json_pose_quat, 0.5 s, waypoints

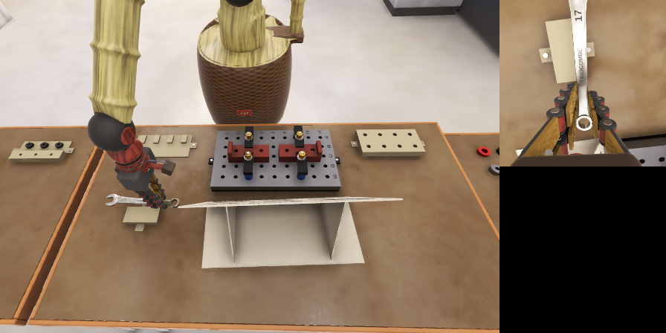R 606 -223 70, -1 1 -100, -100 8 1, 15. Base. Camera 958 61 709, -59 -4 -81, -2 100 -4
{"arm": {"position": [0.606, -0.223, 0.070], "rotation": [0.000, 0.679, -0.734, -0.006], "gripper": 0.015}, "base": [0.000, 0.000, 0.000]}

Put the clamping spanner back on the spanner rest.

{"arm": {"position": [0.626, -0.235, 0.042], "rotation": [0.000, 0.702, -0.713, 0.002], "gripper": 0.000}}
